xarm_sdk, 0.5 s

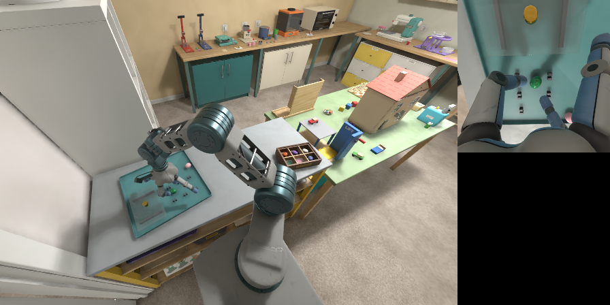R 492 199 862, 0 0 -100, 78 -63 0, 42, tips 0 -31 158, 124 0 138, 0 31 158, -124 0 138. Base. Head -25 49. Camera 11 130 1564, 60 -28 -75, -43 -91 0
arm.set_servo_cartesian([491.8, 199.2, 861.7, -180.0, 0.2, 51.3])
arm.set_gripper_position(224)
arm.move_thumb(0.0, -30.7, 157.6)
arm.move_index(123.9, 0.0, 138.2)
arm.move_middle(0.0, 30.6, 157.5)
arm.move_ring(-123.8, 0.0, 138.3)
base.move(0.0, 0.0, 0.0)
head.move(-25.2, 48.6)

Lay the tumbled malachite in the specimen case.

arm.set_servo_cartesian([495.6, 199.1, 842.2, -180.0, 0.2, 52.2])
arm.set_gripper_position(166)
arm.move_thumb(0.0, -25.7, 157.6)
arm.move_middle(0.0, 25.6, 157.5)
arm.move_ring(-123.3, 0.0, 138.8)
